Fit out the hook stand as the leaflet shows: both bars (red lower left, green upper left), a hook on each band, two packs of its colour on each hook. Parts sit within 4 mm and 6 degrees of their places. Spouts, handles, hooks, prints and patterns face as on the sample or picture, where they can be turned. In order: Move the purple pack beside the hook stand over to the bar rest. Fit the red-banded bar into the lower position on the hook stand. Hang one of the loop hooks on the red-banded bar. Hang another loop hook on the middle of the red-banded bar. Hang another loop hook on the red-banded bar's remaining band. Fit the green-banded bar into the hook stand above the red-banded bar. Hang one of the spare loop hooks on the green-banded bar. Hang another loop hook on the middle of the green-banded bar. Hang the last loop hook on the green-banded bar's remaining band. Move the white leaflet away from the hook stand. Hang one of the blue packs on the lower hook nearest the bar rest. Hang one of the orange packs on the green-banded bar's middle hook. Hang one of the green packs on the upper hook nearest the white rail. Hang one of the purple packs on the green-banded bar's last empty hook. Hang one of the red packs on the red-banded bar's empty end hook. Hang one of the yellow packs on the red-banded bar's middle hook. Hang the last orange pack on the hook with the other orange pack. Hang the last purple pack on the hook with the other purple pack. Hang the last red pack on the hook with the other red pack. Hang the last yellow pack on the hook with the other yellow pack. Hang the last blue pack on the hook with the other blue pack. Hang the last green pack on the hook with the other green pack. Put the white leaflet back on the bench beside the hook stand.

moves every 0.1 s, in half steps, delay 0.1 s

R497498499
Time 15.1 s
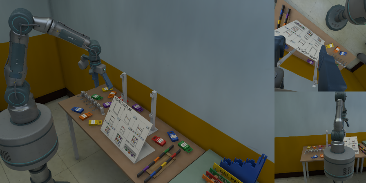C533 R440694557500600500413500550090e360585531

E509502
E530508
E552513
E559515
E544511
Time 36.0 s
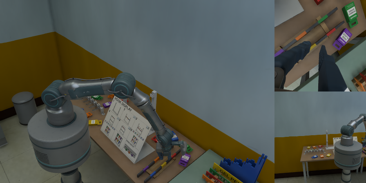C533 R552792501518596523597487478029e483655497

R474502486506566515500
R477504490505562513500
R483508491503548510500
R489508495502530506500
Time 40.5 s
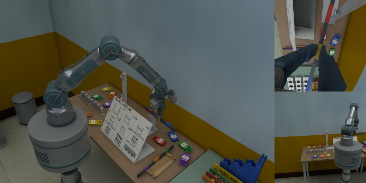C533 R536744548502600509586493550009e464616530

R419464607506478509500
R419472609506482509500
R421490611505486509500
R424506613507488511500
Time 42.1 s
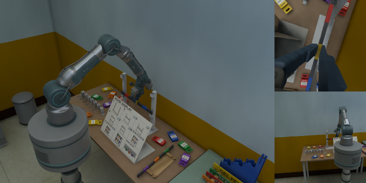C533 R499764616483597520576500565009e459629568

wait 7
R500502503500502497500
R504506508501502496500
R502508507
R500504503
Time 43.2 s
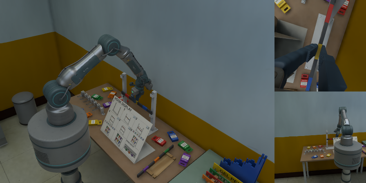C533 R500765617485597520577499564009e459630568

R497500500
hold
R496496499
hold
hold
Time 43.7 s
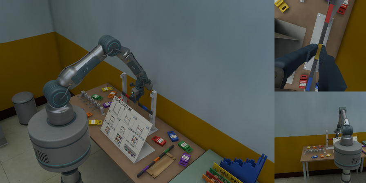C533 R500766618485597520577499564009e460631569

R498500499
R498506499
R497510497
R496508499
R496508499
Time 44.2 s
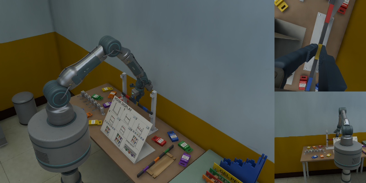C533 R500768618485597520576499564009e460632569

R497508500
R498508499
R498508499
R498508499
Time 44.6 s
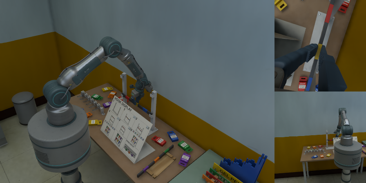C533 R500771618485597520577499564009e461634570

R496508499
R496504499
R497496500
hold
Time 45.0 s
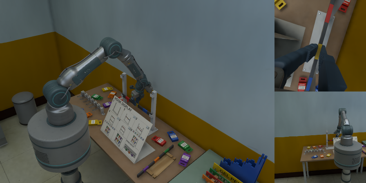C533 R500772618485597520577498564009e462635570

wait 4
R497498497500500500513
hold
hold
hold
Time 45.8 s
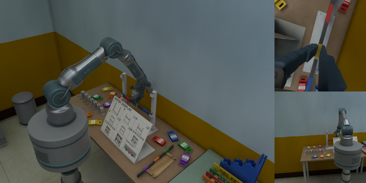C533 R500772618485597520576499564009e462635570

hold
R497496500
hold
hold
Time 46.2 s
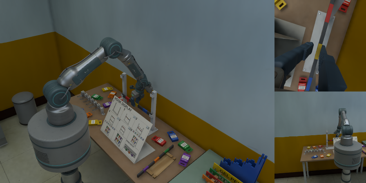C533 R500772618485597520576499564022e462635570

R496494499
R498478499
R501460498
R500442500500498497500
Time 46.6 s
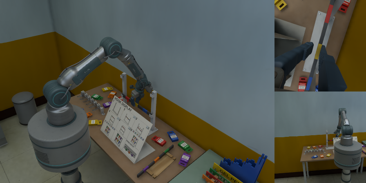C533 R500770618485597520576499564022e461634570

R490434505500494497500
R466428518503488497500
R441426531503482497500
R417426543504478496500
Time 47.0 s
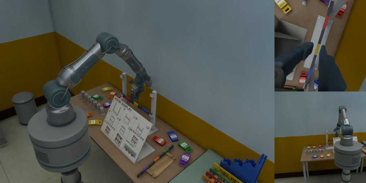C533 R498758619485597520574497568022e456625568

R402428550506474494500
R393436555507472493500
R391446556507472496500
R389462561508474497500
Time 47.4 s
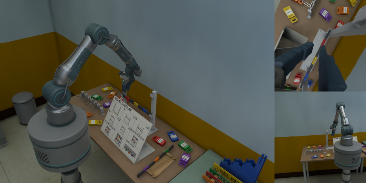C533 R480744629486597521560491579022e441612569

R388478566509478499500
R388500570508486502500
R390520570506494506500
R393542567503502510500
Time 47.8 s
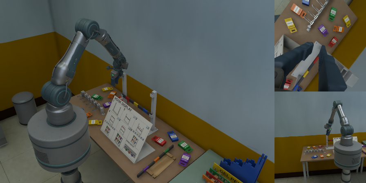C533 R456739643484596524547486587022e429608574

R395554563502508513500
R397562558501514515500
R400566555501518515500
R402570553501520513500
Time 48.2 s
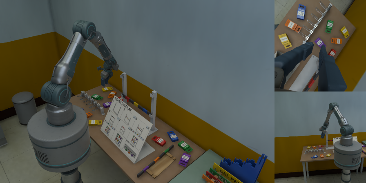C533 R434749656478594526552489585022e422614586

R403574553498522513500
R404578550498524511500
R407580549498526511500
R418580542499524508500
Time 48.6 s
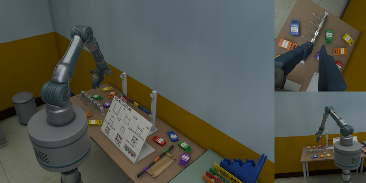C533 R414765668474593527565495576022e414626599

R435576535500520506500
R458560523501514504500
R478542512500510503500
R495522503
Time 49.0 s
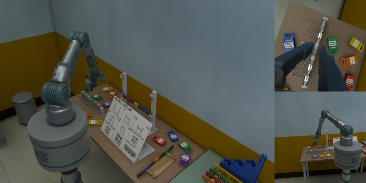C533 R399780675474592530574499567022e407639608

hold
hold
hold
hold
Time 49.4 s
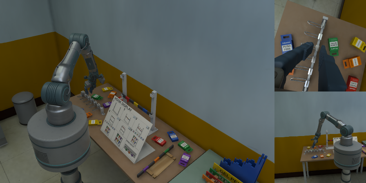C533 R398783676474592530576500565022e406641610

R500498497
R501498496
hold
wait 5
R498516499
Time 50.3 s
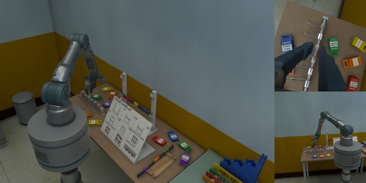C533 R398783676474592530576500565022e407641610

R494534500502498501500
R492544501
R492538501503498500500
R493530499
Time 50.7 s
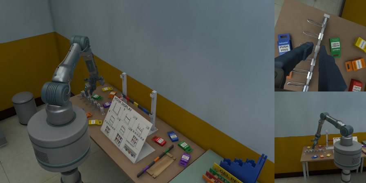C533 R397789677473592530575500566022e407647612

R493526496
R497514497500500500500
hold
hold
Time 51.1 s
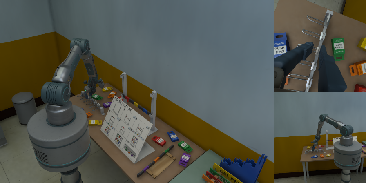C533 R396795677474591531575499566022e406652614

R500496497
R500496497500500500478
hold
hold
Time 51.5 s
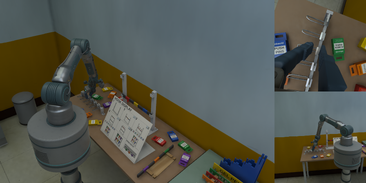C533 R396795677474592530575500566020e406652614

R500498497
hold
hold
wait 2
R500480497
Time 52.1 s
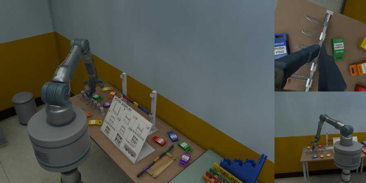C533 R396795677474592531575500566003e406652614

R501460498
R505442494502496501500
R513432488503492500500
R536418478503488500500
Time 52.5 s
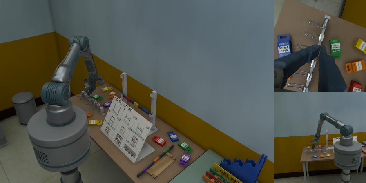C533 R397787677473591531574499567003e406646612

R560406468501482499500
R580404455501478499500
R590408450503478497500
R595412444503480495500
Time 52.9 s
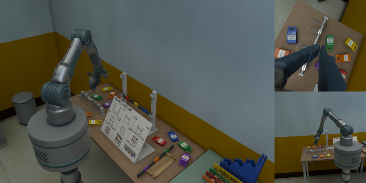C533 R410769670471591529565496576003e413632603

R596414441504480492500
R598418441503480490500
R600422441503482491500
R603426438501486490500
